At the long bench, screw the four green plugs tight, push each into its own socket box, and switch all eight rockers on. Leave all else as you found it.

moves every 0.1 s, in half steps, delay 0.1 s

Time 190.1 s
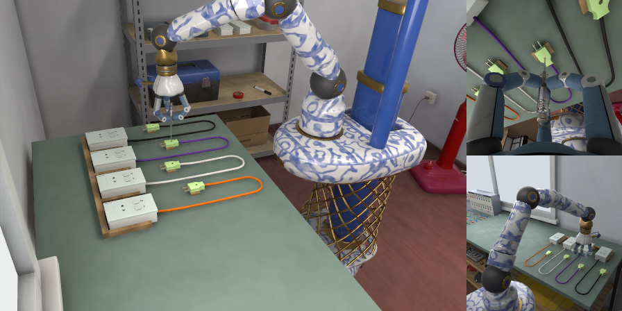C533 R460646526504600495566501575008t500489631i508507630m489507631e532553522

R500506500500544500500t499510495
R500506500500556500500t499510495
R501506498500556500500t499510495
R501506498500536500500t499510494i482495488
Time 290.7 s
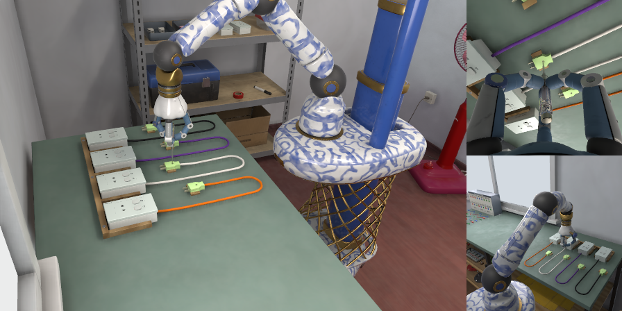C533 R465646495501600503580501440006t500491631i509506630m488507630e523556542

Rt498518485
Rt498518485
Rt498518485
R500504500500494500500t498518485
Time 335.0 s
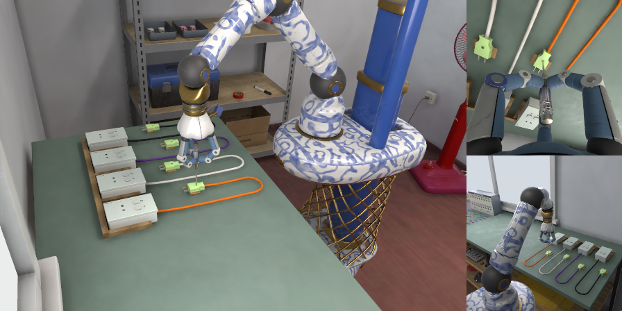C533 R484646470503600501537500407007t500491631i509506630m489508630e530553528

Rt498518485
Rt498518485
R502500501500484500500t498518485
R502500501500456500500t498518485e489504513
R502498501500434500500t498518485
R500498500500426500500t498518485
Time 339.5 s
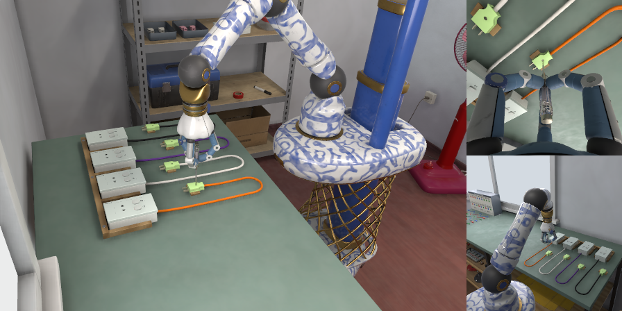C533 R484646470502600502573499432007t500491631i509506630m489508630e527554530

R499500502t498518485
Rt498518485
Rt498518485
Rt498518485
Rt498518485
R502502501t498518485
R502506501t498518485
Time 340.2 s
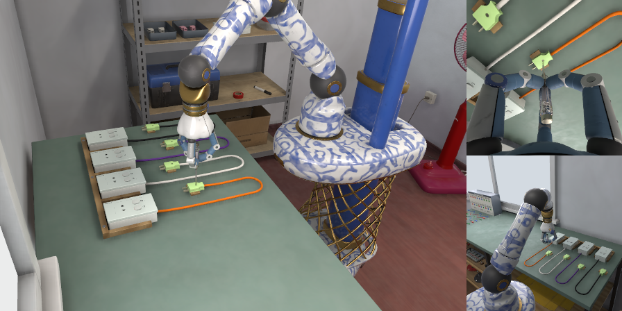C533 R484646470502600502576499435007t500491631i509506630m489508630e527554530

R500506500t498518485
R500506500t498518485
Rt498518485m532483461
Rt498518485
Rt498518485
R500506500500510500500t498518485m532483460
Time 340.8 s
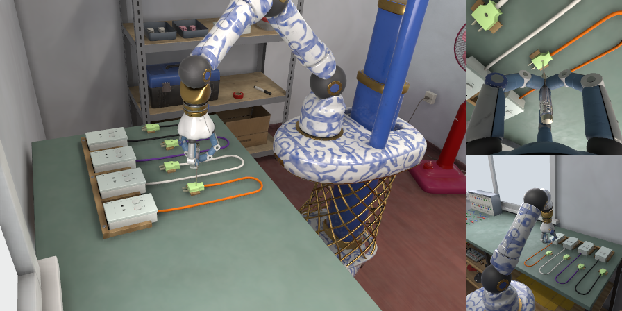C533 R484646470502600502576500435007t500491630i509506630m489508630e527554530

R500506500500524500500t498518485
R500506500500526500500t498518485
R500506500501516498500t498518485m532483461
Rt498518485m532482460
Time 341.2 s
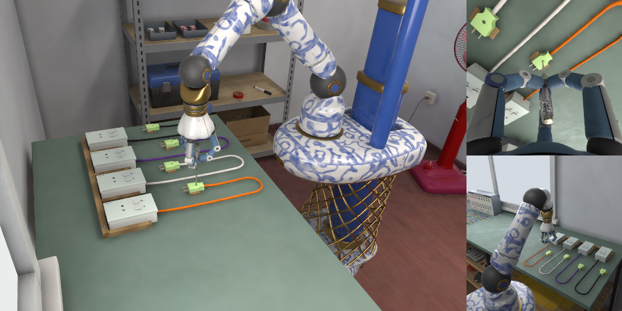C533 R484646470502600501566500425007t500491630i509506630m489508630e528554530

Rt498518485
Rt498518485
R500506500500512500500t498518485
R498508499500530500500t498518485
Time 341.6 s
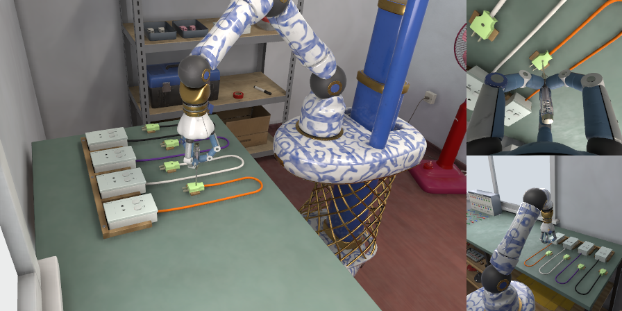C533 R484646470503600501565499424007t500491630i509506630m489508630e528554529

R498508499500532500500t498518485
R500508500500520500500t498518485
Rt498518485m532482459
Rt498518485
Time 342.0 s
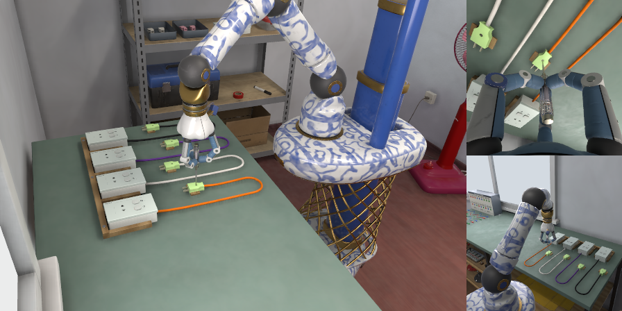C533 R484646470502600500552499414007t500491630i510506630m490509630e529553529

Rt498518485
Rt498518485m531482459
R499512502t498518485
R499514502503514499500t498518485
R499514502503536499500t498518486m531482460
R498514499500552500500t498518485m531482461
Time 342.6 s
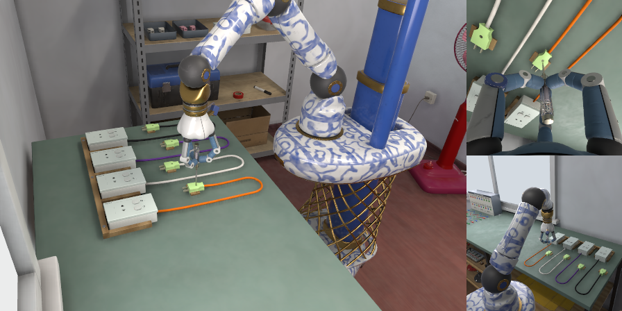C533 R484646470503600501546499411007t500491630i510505630m490509630e529553528

R497512501500558500500t500522479i470483465m529480465
R499512502501558498500
R500512500501558498500
R497512501502544501500
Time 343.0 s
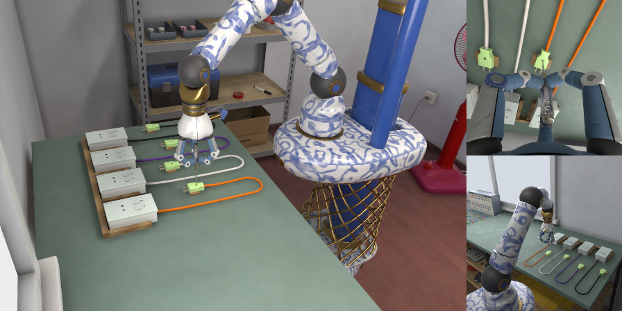C533 R484646470503600499508499400007t500490630i512503630m492510630e531552526

R497512501502524501500i468487464m527478466
R500512500
hold
hold
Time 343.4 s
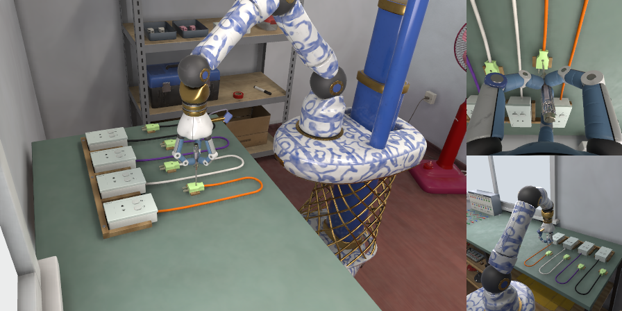C533 R483646469502600499493499400008t500490630i513502630m492510630e531552526

hold
Ri467488464m526477466
hold
hold
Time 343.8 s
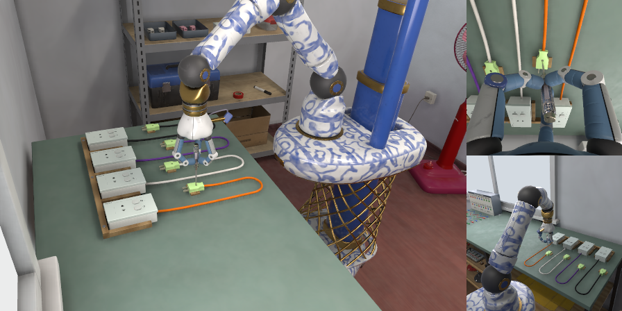C533 R483646469502600499493499400008t500491630i513502630m492510630e531552526

hold
R501510503501452498500i466489463
R501508503501412498500
R499508502501430498500
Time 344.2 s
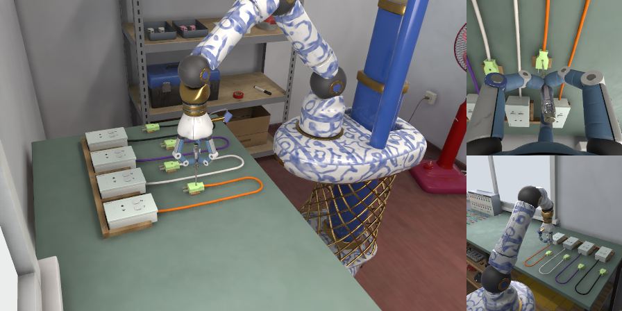C533 R484646470503600500515499401007t500491630i511503631m491509630e530553527

hold
R502508501500494500500m529479464
hold
hold
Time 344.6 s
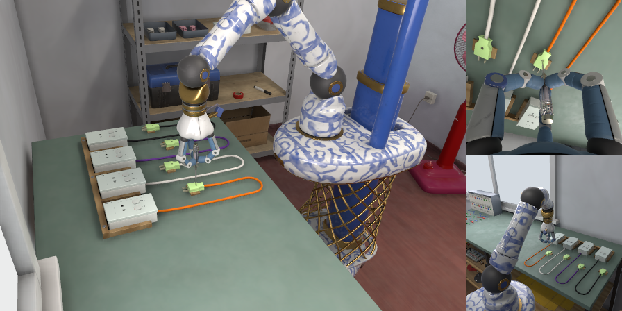C533 R484646470503600500536499407007t500491630i510504630m489508630e530553528

R500512500503508499500
R500514500503518499500
R500514500500538500500
R500514500500556500500
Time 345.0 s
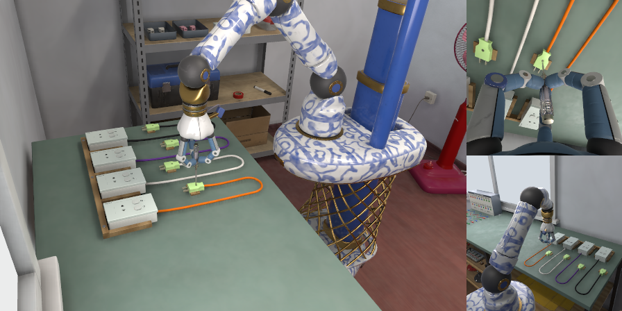C533 R484646470502600500527500404007t500491630i510504630m489508630e530553527

R500514500501562498500
R500514500501558498500
R500514500501536498500i470484464m530481464
hold
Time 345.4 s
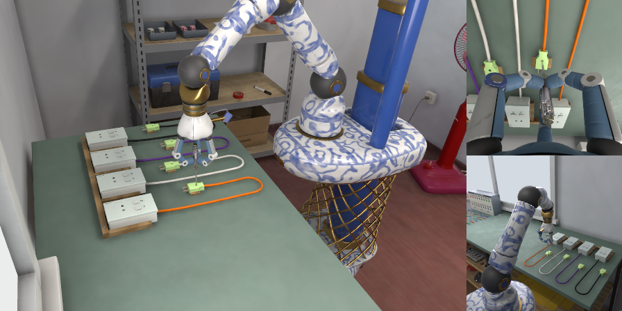C533 R483646469502600499487499401007t500491630i510505630m489508630e532552525

hold
R499514502500502500500
hold
R502514501
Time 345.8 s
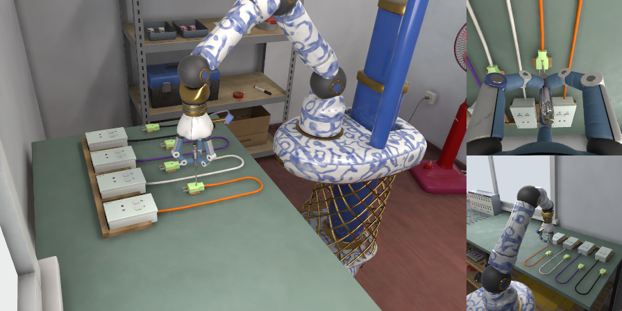C533 R483646469502600499484499401007t500491630i510505630m489508630e532552525

R502512501t500521481i471484467m529481467
R500500500t500518484i474486472m527482472
R500488500501494498500t500517486i475487476m525483476
R500486500501464498500t500516486i477488477m523485477
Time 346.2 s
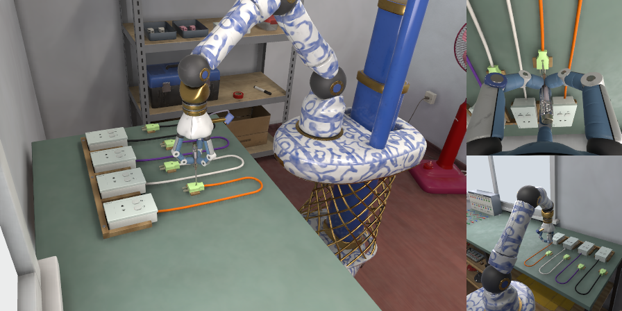C533 R483646470502600499484499401006t500490631i510504631m490508631e532552525

R497488501498432499500t500515487i478489479m522485479
R493496502498414499500t500514488i478490480m521486480
R491500501499412497500i479490481m521486481e474516519
R493502502501412498500t500514489i479491482m520486482
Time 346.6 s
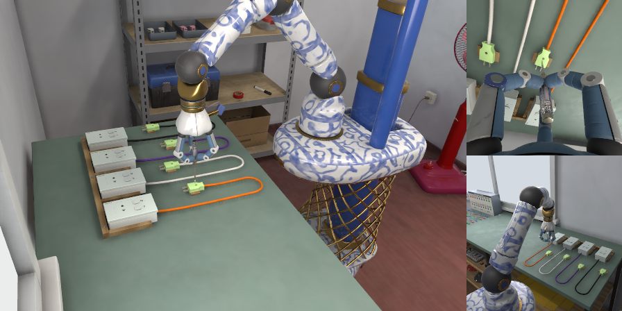C533 R482644470504600500539498408007t500490631i510504631m490508631e529553528

R493504502501418498500i480491482
R496504501500448500500t500513489
Ri480491483
Ri480492483m519487482
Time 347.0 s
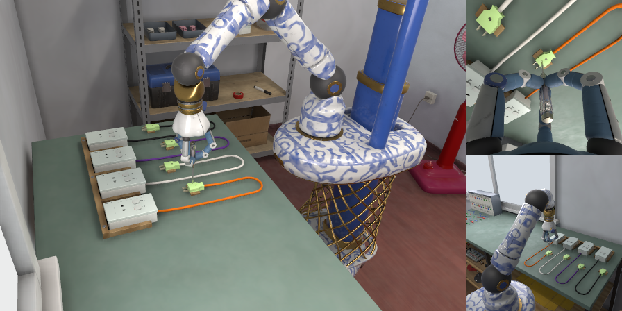C533 R481645470504600502572498430007t500490631i510503631m490508631e526556530

hold
R502498501498498499500
R502496501498484499500
R499496502497472497500
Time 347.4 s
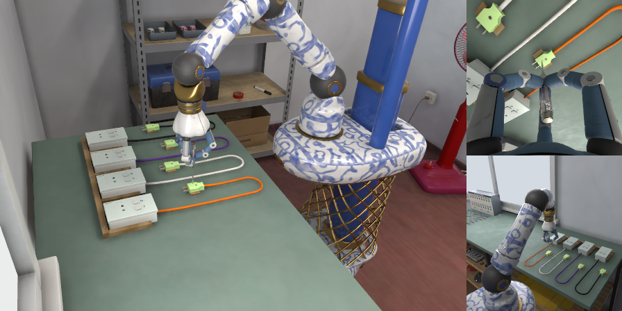C533 R482644470504600501575497434007t500490631i510503631m490508631e526555530

R499500502497466497500
R500502500497466497500
R500502500498478499500
hold
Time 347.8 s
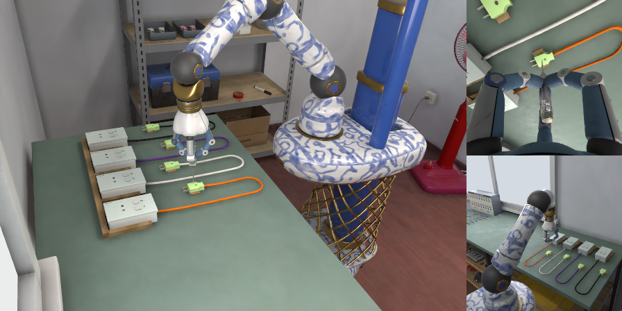C533 R482645470506600500587495451007t500490631i510503631m490508631e524557532

hold
hold
R501498503500540500500m519486483
R501496503500578500500
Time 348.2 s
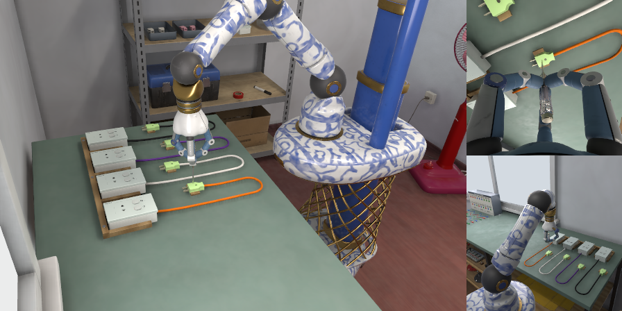C533 R482645470506600500582495443007t500490631i510503631m490508631e525556532

R501498504500594500500
R500500506500596500500
R500502506500596500500
R501502504500590500500
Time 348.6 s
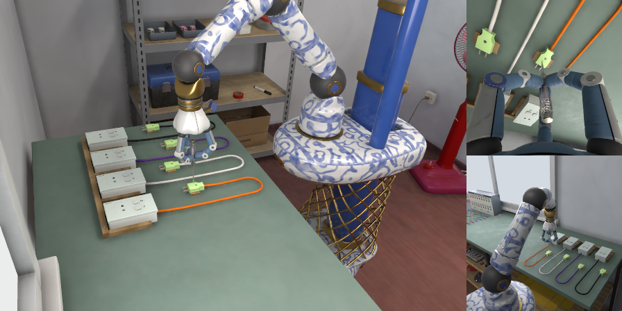C533 R482644471504600496527495404007t500490631i510503631m490507631e530552530

R499502502500558500500
hold
hold
hold
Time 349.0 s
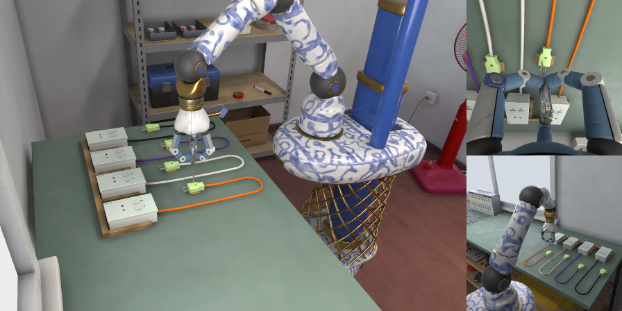C533 R481645471503600495501495400007t500490631i510503631m490507631e531551529

R500486500
R503474497
R515466482499496504500
R532466458497492508500
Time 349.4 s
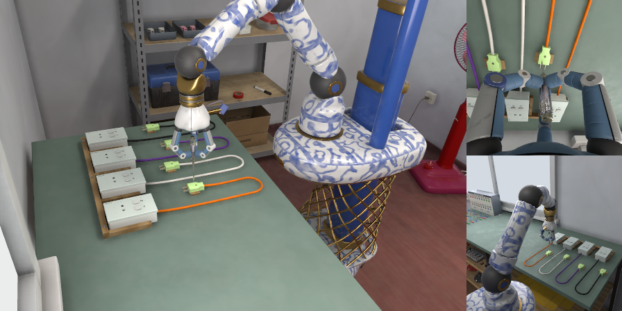C533 R483640470502600495503495400007t500490631i510503631m490507631e533550529

R552478429495484513500
R571494406494480517500i480493484m518486483
R581506397495478520500
R582512393495478521500
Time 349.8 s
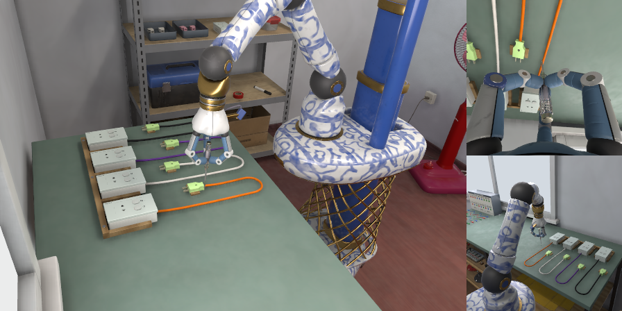C533 R496638452492599492516493402007t500490631i510504631m489507631e540547523

R582514393495478521500
R581518395495478521500
R581522395496476522500
R581526395496476522500e526524433
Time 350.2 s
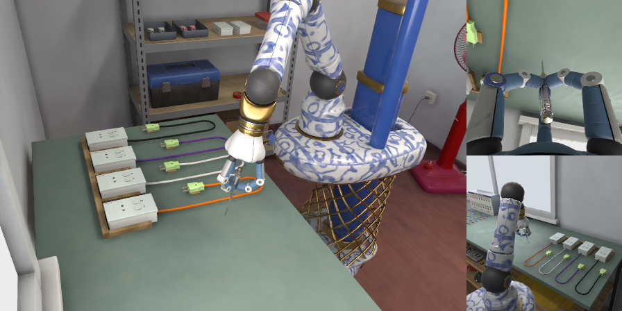C533 R510642433480597487531494405007t500490631i510504631m489507631e545548514

R581528397496478522500e527530429
R574528403497480520500
R561524422498484516500
R540518446498490512500
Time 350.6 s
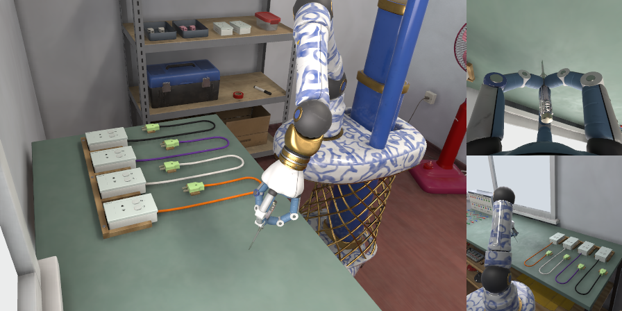C533 R527648410467593482547499412007t500490631i510504631m489507631e552556496

R520508473499496508500
hold
hold
R497498501498498499500
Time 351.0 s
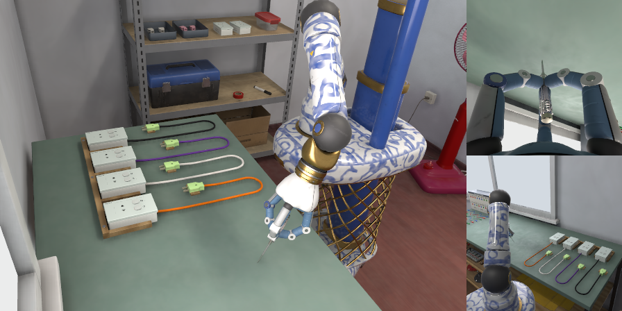C533 R530649407464591481548501412007t500490631i510504631m489507631e555558493

hold
R499500502
hold
Rt500512490i482494486m517487485
R500506500t500509493i486497491m513489489
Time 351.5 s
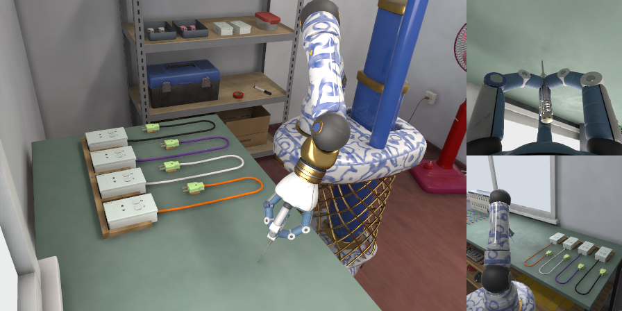C533 R530649407464591480549500413007t500490631i510504631m489507631e554558493

R502514501t500507495i489499494m510490492
R500514500t500505496i491500496m508492494
R499510502501500498500t500504497i494500497m507493495
R507510505505502493500t500503497i495500497m507494495
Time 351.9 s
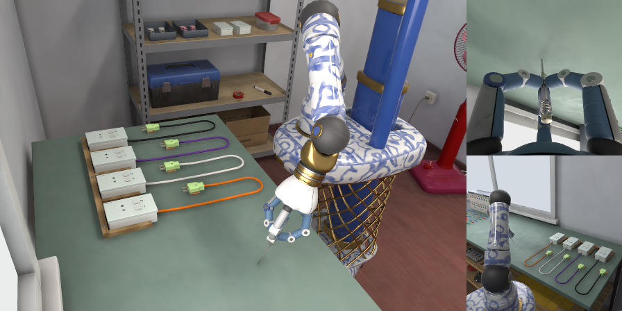C533 R530651407465591480549500413008t500489631i509505631m487506632e554558492

R514514507507502487500t500503498i496500498m507495496
R518516509507500486500i497500498m506496497
R518518510510500484500m505497498
R518520510510500484500t500503498
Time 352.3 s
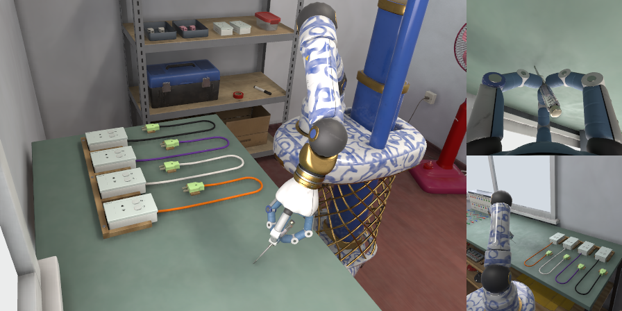C533 R533654409472595485548500412009t500488631i511506633m488506631e551560492

R516520510510500484500m505497498
R514520507508500484500t500502499
R514520507508500484500m506497498
R514524507507500486500i493497494m506498498
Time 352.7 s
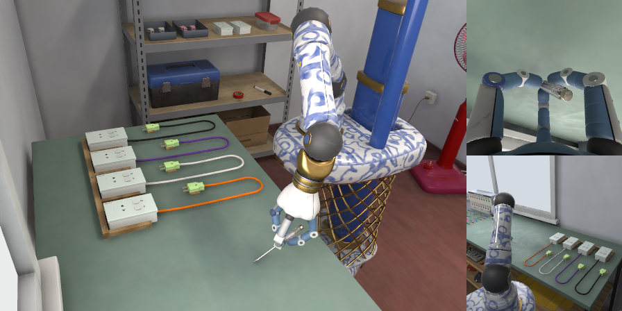C533 R537658410482598491549500413013t500488631i513507635m486507632e548564490

R514524507507500486500
R513526507507500486500i491495492m505499500
R511526506507500486500m504500501
R509528505507500487500m503501503
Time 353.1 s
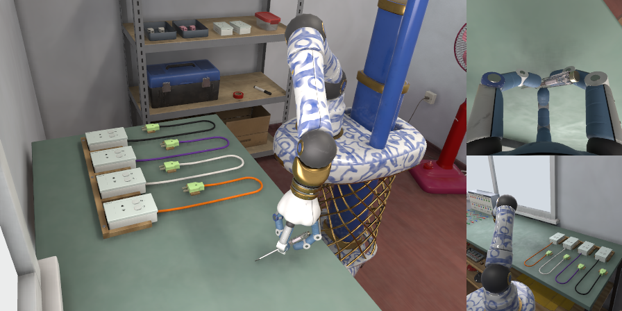C533 R539663412491599495549500413015t500486632i517509637m488505628e545567489

R508530503507500487500
R506530502506500489500t500504498i490494492m503500504
R504526501505500491500t500503498i496496497m501499501
R503512503t500503498i499497498m498499502
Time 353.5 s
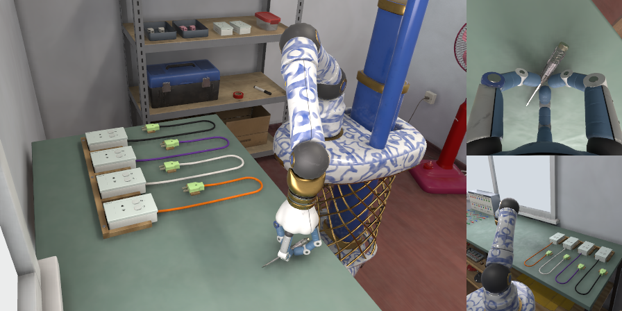C533 R541668412498600499549500413009t500485633i510508632m492506628e543572487

R503510503i499497499
Rt500504498m497498504
Ri499496499
Ri499496498
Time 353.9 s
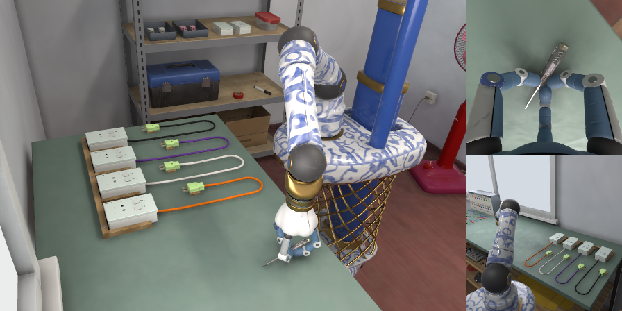C533 R541668413500600500549500413008t500485632i509508632m493506627e542572486

hold
Rt500503498i499497499m498498503
Rt500501499i500499499m499500501
Rt500499500i501500500m500501500
